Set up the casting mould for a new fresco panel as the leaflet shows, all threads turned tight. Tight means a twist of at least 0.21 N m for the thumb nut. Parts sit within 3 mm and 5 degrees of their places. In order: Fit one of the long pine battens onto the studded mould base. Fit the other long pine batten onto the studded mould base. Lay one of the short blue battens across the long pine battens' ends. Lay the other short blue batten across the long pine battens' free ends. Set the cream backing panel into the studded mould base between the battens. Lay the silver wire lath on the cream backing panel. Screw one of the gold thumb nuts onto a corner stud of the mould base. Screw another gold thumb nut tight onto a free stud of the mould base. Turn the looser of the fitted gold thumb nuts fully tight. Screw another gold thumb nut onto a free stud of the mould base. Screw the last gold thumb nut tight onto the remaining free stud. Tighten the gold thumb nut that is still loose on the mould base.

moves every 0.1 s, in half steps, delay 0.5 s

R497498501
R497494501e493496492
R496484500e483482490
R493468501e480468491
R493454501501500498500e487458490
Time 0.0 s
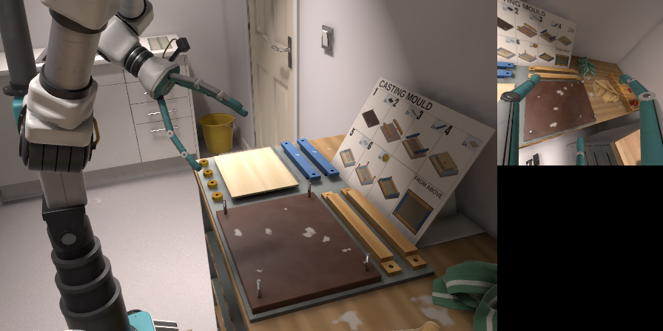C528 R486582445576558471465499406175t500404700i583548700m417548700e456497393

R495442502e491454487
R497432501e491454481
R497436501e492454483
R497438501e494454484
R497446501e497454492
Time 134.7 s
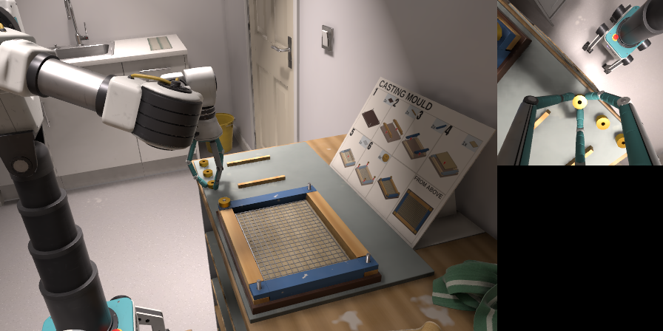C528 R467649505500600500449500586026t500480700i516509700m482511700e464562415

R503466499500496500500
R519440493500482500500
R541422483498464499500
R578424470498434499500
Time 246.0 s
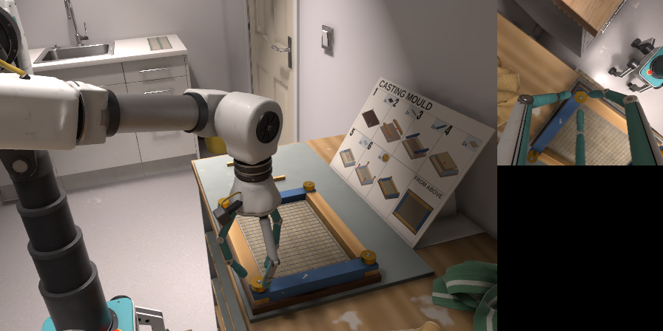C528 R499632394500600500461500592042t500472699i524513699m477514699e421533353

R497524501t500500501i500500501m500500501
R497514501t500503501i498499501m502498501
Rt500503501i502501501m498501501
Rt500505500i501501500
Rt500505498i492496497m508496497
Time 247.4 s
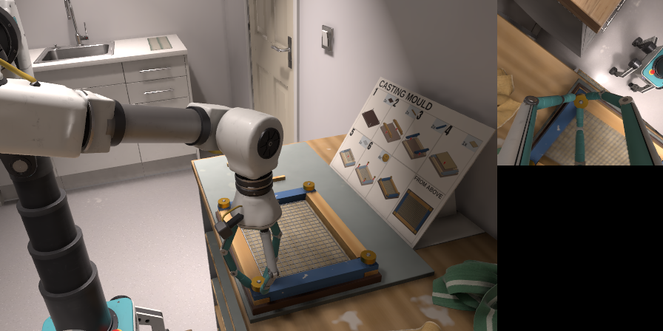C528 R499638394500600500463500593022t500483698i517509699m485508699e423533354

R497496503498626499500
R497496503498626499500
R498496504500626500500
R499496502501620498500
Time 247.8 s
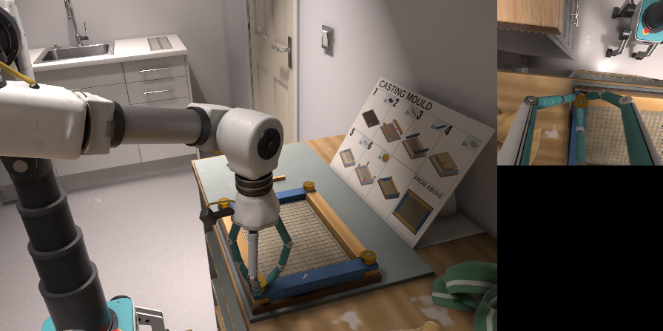C528 R499639394500600500525500597022t500483698i517509699m485508699e422534354

R499496502501586498500i473488489m523486490
Re506484505
R499496502500516500500
hold
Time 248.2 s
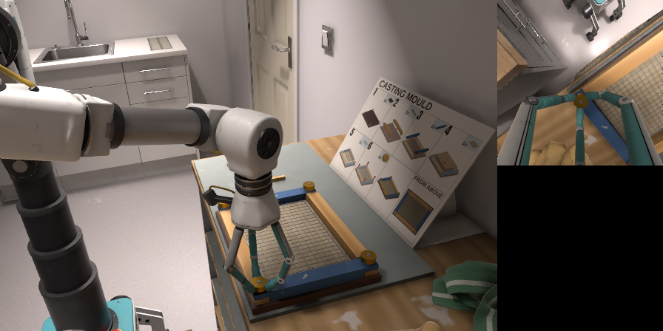C528 R499639394500600499584501555022t500483698i517508699m486508699e422535354

hold
R498496504498520499500
R498496504498540499500
R499496502500556500500
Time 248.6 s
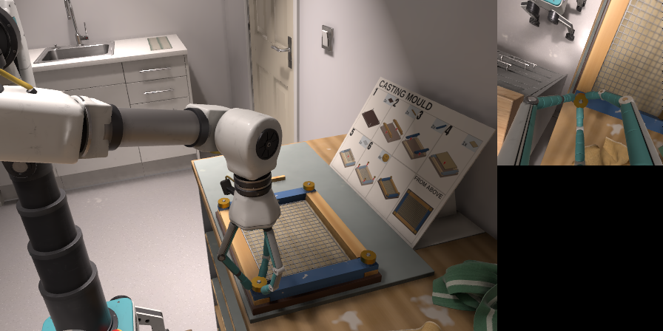C528 R499639394500600500599500511022t500483698i517508699m486508698e422536354

R501496503500562500500
R501496503500564500500
R501496503498564499500i471490489m522485490
R501496503501562498500
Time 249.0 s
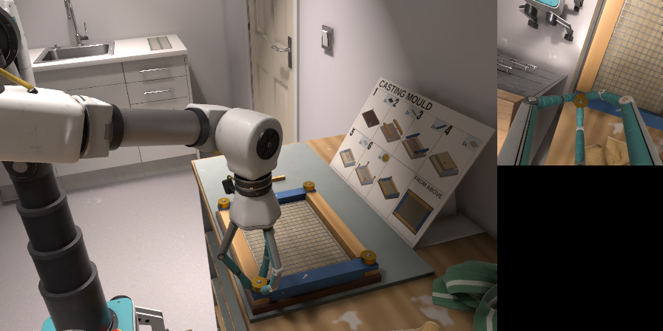C528 R499639394500600500600500504022t500483698i517508699m486508698e422536354

R501496503501562498500
R501496503501564498500i470491489m521483490
R500496500498564499500t501519494i470493489m521481489
R500496500498564499500i470497490m520479489
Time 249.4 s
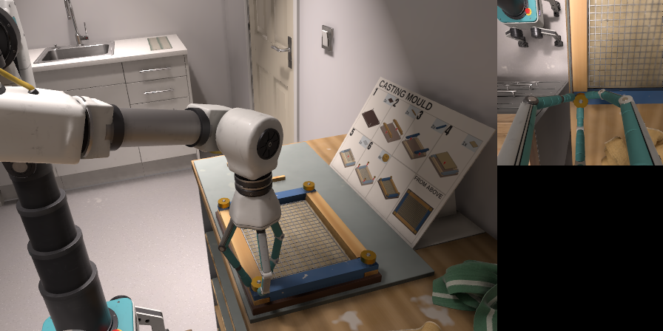C528 R499639394499600500595501469022t500483698i518507699m486508698e422536354

R500496500500564500500t501517495i471500491m518477490
R500496500500564500500t501516495i471502491m516476490e503492499
R498496499500562500500t501515495i472504491m515475490
R498496499498544499500t501515496i472506492m514474491
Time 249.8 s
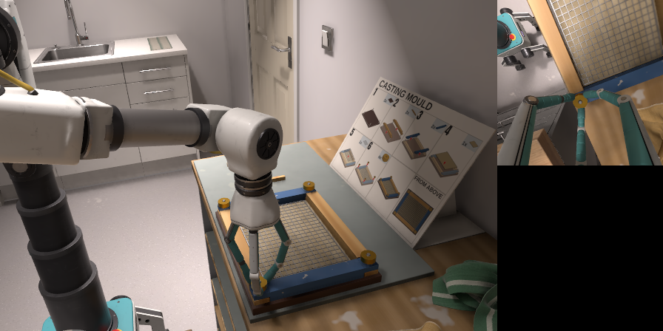C528 R499639394500600500577500437022t500483698i517503698m487511699e422536354

Rt501514496m513473491
Rt501514496i473507493
Rt501514496i474507493m513474491
Rt501513496i475508493
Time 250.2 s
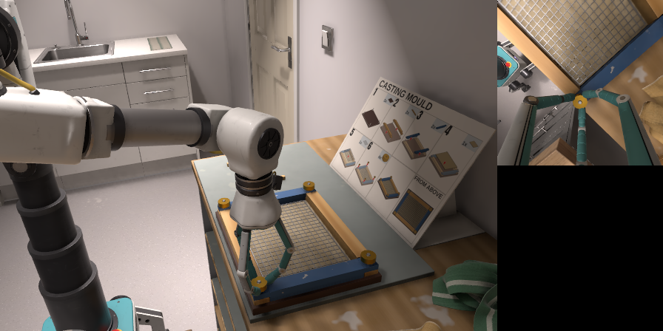C528 R499639395499600500549500413022t500483698i517501698m487512699e422536354

R496496498501506498500t501513497i476508494m512475492
R496496498501524498500t501512496i477508494
R496496498500540500500t501512496m512476492
R496496498500538500500t501512496i478508494m511477492
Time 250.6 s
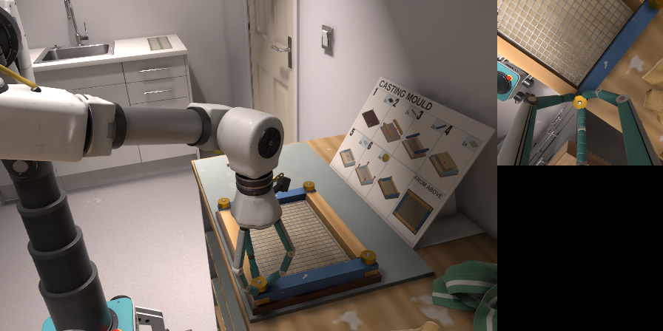C528 R499639395499600499537500407022t500482699i516501698m487512699e422536354

Rt501512497i479508495
R496496498t501512497
Rt501513496
hold
Rt501510497i490501497m511487495
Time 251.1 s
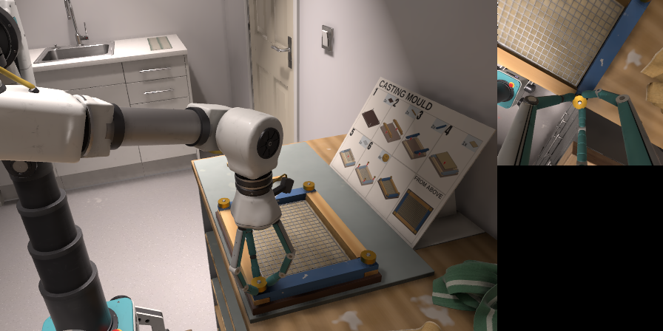C528 R499638395500600500524500403022t500482699i517501698m487513699e422536354

Rt500503499i496503499m503494498
Rt500499500i501501500m499500500
Rt500499500i501502500m498500500
Rt500499500i501502500m497500500
Rt500498500i501503500m497501500
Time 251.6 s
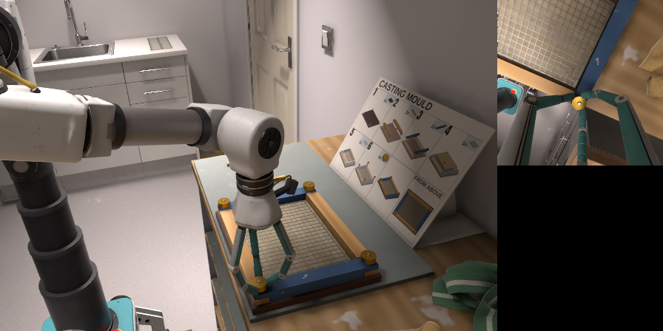C528 R500638395500600500518500402022t500482699i514500698m486514699e422536354

Rt500495500i504507500m495502500
Rt500492500i507511501m493500500
Rt500495500i505511501m494498500
Rt500499500i502506501
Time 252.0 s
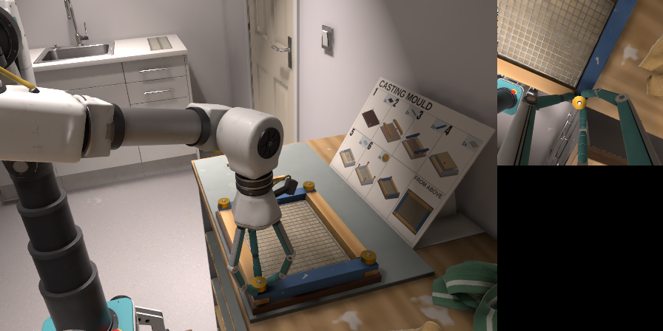C528 R499638395500600500518500402026t500480699i518499698m486516699e422536354

hold
Ri499501500m499499500
R497494503
R497486503
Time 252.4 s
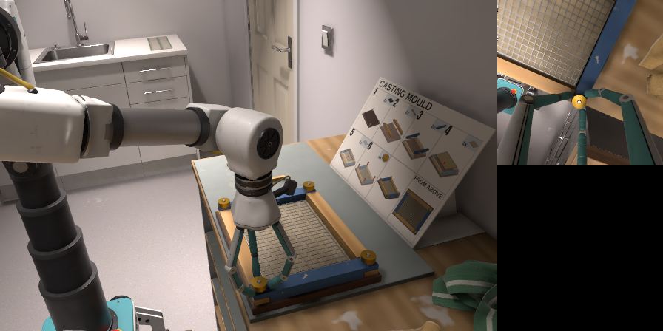C528 R499638394500600500518500402037t500474699i522507698m480517699e422536354

R497472503
R495450506500500496500
R491432516499500488500
R482418536497500472500
R474414556497500454500
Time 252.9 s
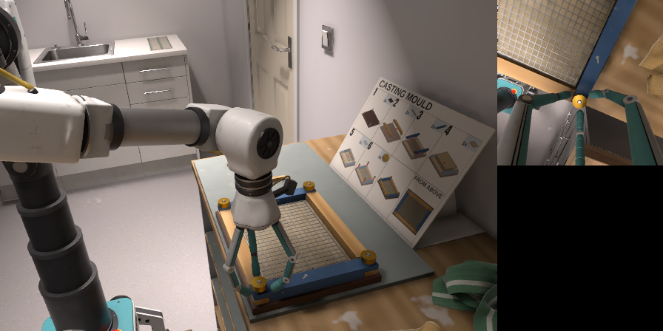C528 R499638394500600500518500402042t500473699i524514699m476514699e422536354

R464418574496500441500
R462426584497500435500
R466442575498500442500
R476458557499500458500
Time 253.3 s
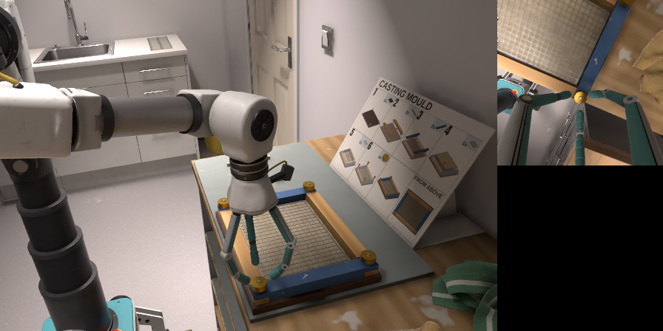C528 R499630396504600499518499402042t500473699i524514699m476514699e419535352

R488476532500500476500
R495488515
hold
hold
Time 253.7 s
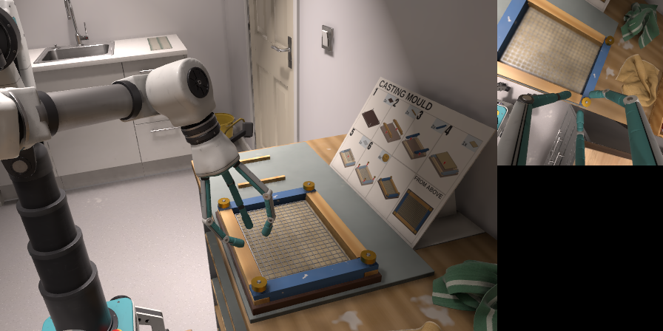C528 R496617407536593496516490402042t500473699i524514699m476514699e406536347

hold
hold
hold
hold
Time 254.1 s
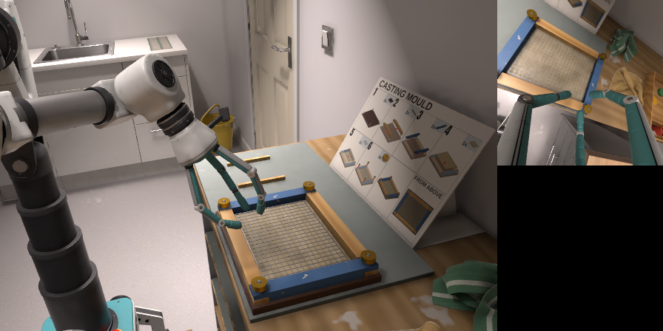C528 R495612413550587496514488402042t500473699i524514699m476514699e402537345

hold
hold
hold
hold
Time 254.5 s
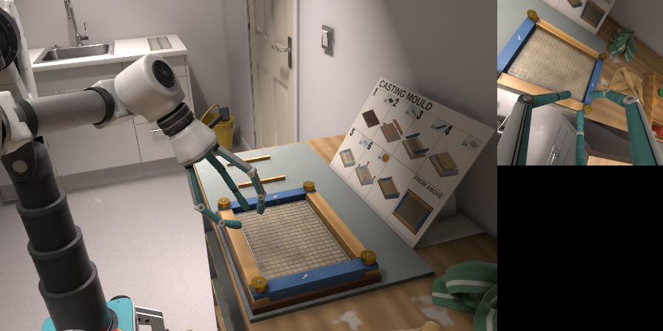C528 R495612413550587496514488402042t500473699i524514699m476514699e402537345

hold
hold
hold
hold
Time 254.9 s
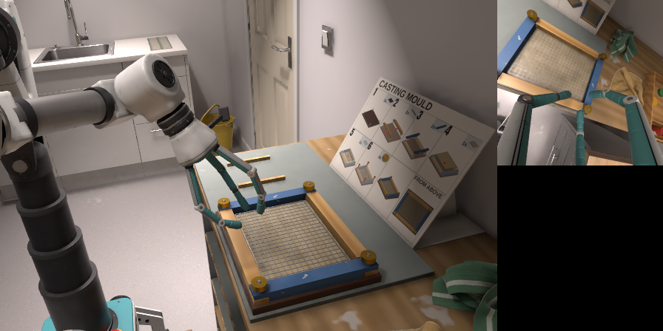C528 R495612413550587496514488402042t500473699i524514699m476514699e402537345

done
